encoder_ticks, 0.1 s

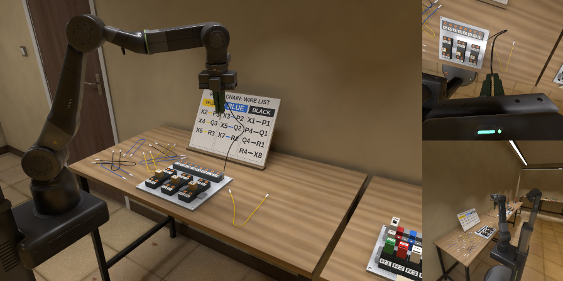R joints 46 35 51 4 92 -65, 430 -447 362, 8 3 -100, 34 -94 0, 5. Torso joints 473. Base. Camera -372 -1022 677, 73 56 -39, 59 -80 -5
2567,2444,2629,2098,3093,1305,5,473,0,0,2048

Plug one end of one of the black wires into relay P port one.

2567,2444,2629,2098,3093,1305,0,473,0,0,2048
